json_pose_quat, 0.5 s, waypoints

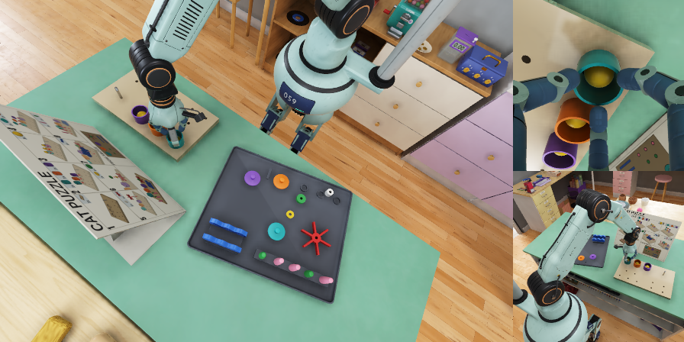R 472 -208 72, 0 -1 -100, 100 -10 0, 38, tips 0 -27 146, 24 14 146, -23 14 147. Base. Camera 697 154 688, -41 -13 -90, -57 81 14
{"arm": {"position": [0.472, -0.208, 0.072], "rotation": [0.004, 0.741, 0.671, -0.002], "gripper": 0.038, "thumb": [0.000, -0.027, 0.146], "index": [0.024, 0.014, 0.146], "middle": [-0.023, 0.014, 0.147]}, "base": [0.000, 0.000, 0.000]}

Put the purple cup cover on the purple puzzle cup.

{"arm": {"position": [0.460, -0.151, 0.090], "rotation": [0.004, 0.683, 0.730, -0.001], "gripper": 0.029, "thumb": [0.000, -0.022, 0.146], "index": [0.019, 0.011, 0.146], "middle": [-0.018, 0.011, 0.147]}}
